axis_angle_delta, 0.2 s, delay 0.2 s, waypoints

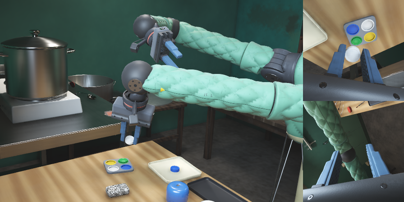R 720 -300 321, 17 88 -44, -26 -39 -88, 44. L 922 -289 115, -14 -29 -95, 56 -81 17, 27. Camera 1543 401 507, -69 -67 -29, -71 71 4

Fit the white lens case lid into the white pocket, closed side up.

right position: 0.0 0.0 0.0; rotation: -1.00 -0.09 -0.01 0.6
left position: 1.9 -2.9 -3.3; rotation: 0.67 -0.62 -0.40 18.3; gripper: 2.2
